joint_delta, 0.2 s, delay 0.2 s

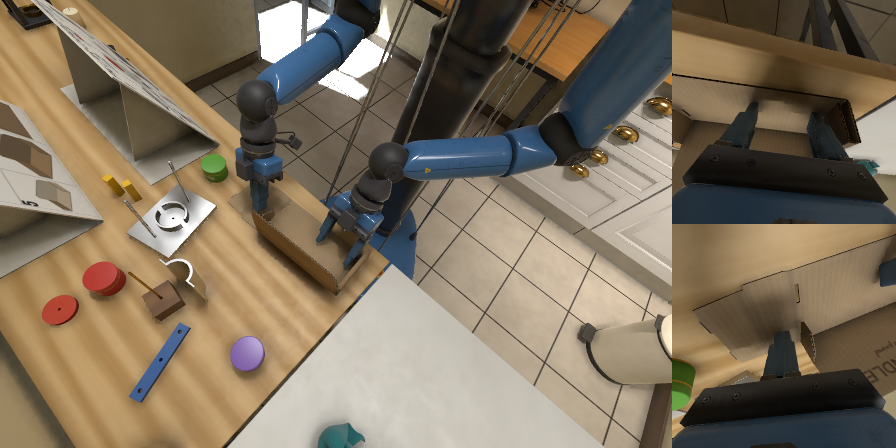R joints -5 -16 104 15 -68 3, 406 -135 31, 32 27 -91, -2 96 28, 0. L joints -43 -19 102 -24 -63 50, 362 58 20, 51 1 -86, 0 100 1, 69. Torso joints 774. Base. Camera 630 183 634, -44 -23 -87, -65 75 13

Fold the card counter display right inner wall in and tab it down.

R551472526371497455500 L499509479496494497501 T499 B500500500
